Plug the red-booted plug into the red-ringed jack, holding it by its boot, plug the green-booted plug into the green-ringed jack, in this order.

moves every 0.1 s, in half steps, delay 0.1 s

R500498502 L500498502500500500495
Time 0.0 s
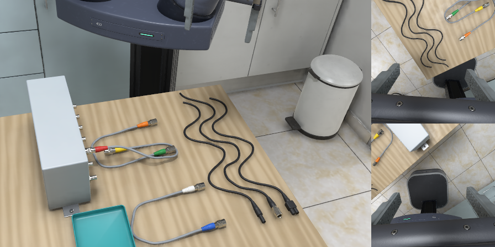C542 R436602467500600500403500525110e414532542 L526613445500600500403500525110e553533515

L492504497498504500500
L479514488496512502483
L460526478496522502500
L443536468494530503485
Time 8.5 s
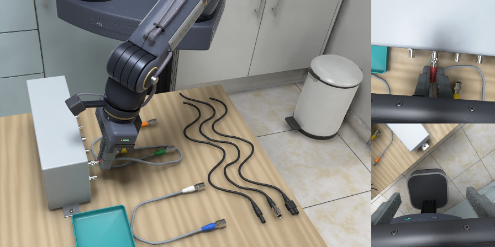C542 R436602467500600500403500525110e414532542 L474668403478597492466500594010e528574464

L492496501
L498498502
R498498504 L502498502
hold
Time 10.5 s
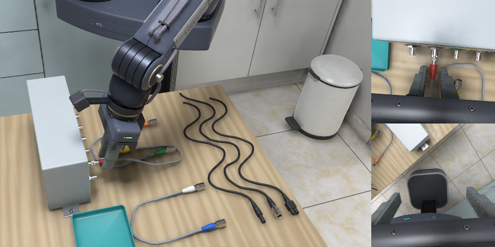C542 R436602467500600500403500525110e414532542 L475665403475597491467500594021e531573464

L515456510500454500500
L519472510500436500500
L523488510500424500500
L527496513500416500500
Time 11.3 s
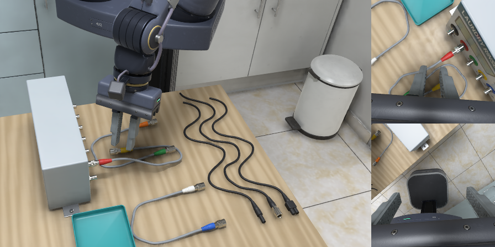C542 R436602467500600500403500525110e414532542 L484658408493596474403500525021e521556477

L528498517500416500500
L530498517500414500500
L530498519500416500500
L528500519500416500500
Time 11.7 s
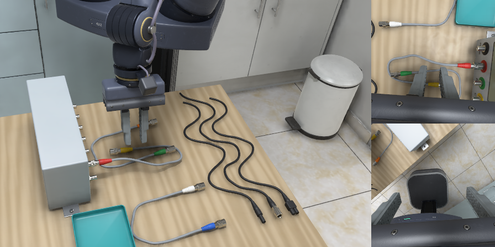C542 R436602467500600500403500525110e414532542 L491658411511596476410500457021e507553483

L528500521500416500500e463512506
L528498521500418498500e468514503
L528498521500418498500
L526500523500414500500
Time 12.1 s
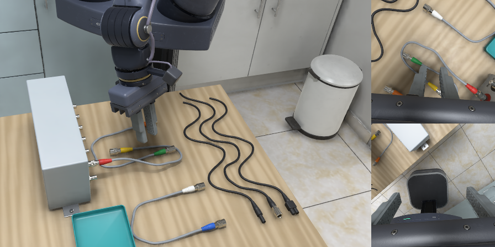C542 R436602467500600500403500525110e414532542 L496658415522596485444500417021e501555485

L524498523498416500500
L524498523500418500500
L524500523500418500500
L524514521500422500500
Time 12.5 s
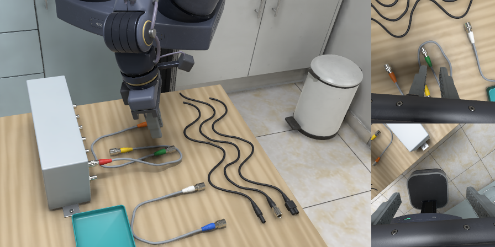C542 R436602467500600500403500525110e414532542 L502658420527596503511500401021e496559483

L518528518500430500500
L513540513500452500500
L505544507
L502532504
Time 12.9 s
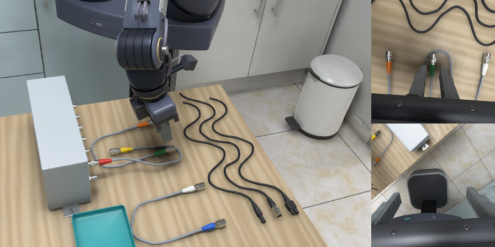C542 R436602467500600500403500525110e414532542 L504665422524596512544500410021e495563481

hold
L502500502500500500500
hold
L500500500
L498508498
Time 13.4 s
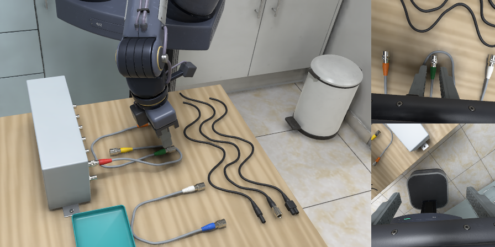C542 R436602467500600500403500525110e414532542 L504668422524596512545500410021e494565479

L496520498
L496528498
L498530500
L498526500
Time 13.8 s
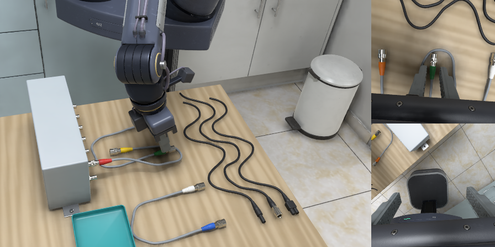C542 R436602467500600500403500525110e414532542 L504671422524596512545500410021e493568478

L500522502
L502514502
hold
hold
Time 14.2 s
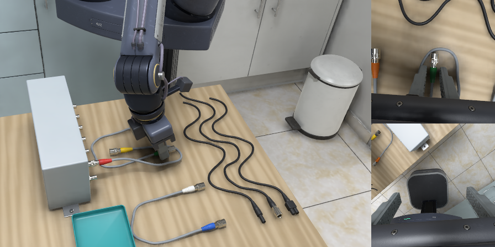C542 R436602467500600500403500525110e414532542 L504676422524596512544500410021e493571476

L500498502500500500479
hold
hold
hold
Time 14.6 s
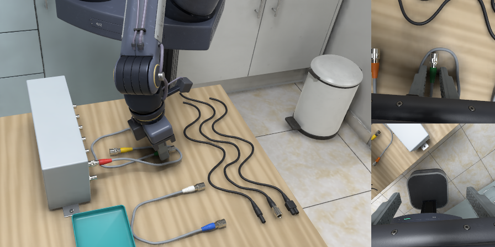C542 R436602467500600500403500525110e414532542 L503676422524596512544500410021e493571476

hold
hold
hold
hold
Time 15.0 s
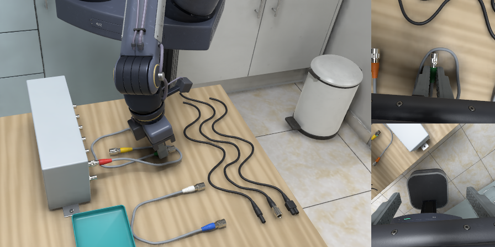C542 R436602467500600500403500525110e414532542 L503676422524596512544500410010e493571476

hold
hold
L500500500
L498500500
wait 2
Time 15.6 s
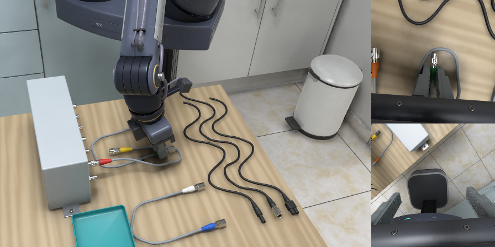C542 R436602467500600500403500525110e414532542 L503676421524596512544500410010e493571476

hold
hold
hold
hold
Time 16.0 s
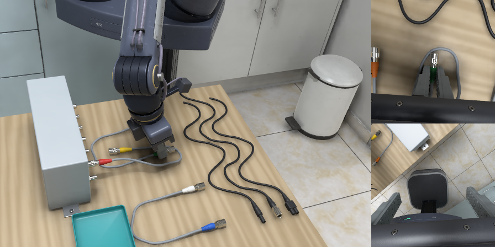C542 R436602467500600500403500525110e414532542 L503676421524596512544500410010e492571476

L500478502
L500454502
L502430502
L502418502500504500500
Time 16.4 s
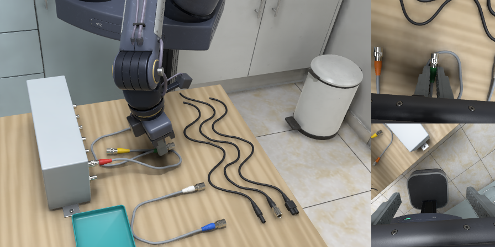C542 R436602467500600500403500525110e414532542 L503672421524596512544500410010e493569477

L498422500500520500500
L494432497500540500500
L490448495500556500500
L488462495500564500500
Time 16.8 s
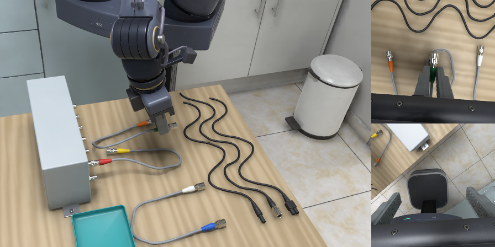C542 R436602467500600500403500525110e414532542 L502657421525596508531500405010e495559483

L487470493500568500500
L486470495500568500500
L486470495500568500500
L488472495500566500500
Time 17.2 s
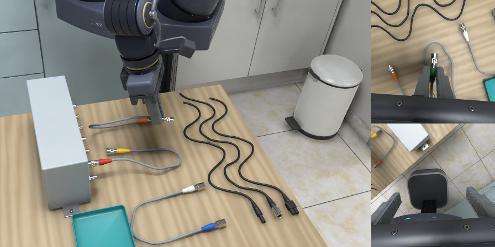C542 R436602467500600500403500525110e414532542 L500649419526596495482500402010e499553488

L486474495500566500500
L485476494500568500500
L485482494500566500500
L483488494500568502500
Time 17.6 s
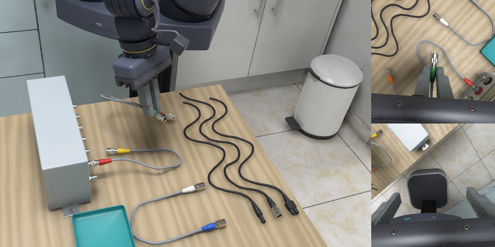C542 R436602467500600500403500525110e414532542 L497644418521596483437500422010e505547492

L483494494500568502500
L482498496500566500500
L482504496500566500500
L480510498502568500500
